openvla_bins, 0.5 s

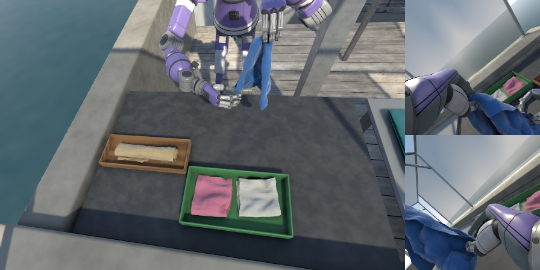R 136 -162 824, 100 -5 3, 6 80 -60, 16, tips 15 33 124, 21 64 125, 4 65 125, -13 64 122. L 200 -301 658, 14 77 63, 18 -64 74, 0, tips 15 -44 122, 21 -58 125, 4 -58 125, -12 -54 122. Base. Camera 1647, -11 -52 -85

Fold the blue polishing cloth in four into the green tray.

128 128 128 128 128 128 13 127 123 130 128 128 129 128 124 128 128 124 128 128 128 128 128 128 128 0 128 128 128 128 128 128 128 128 128 128 128 128 128 128 128
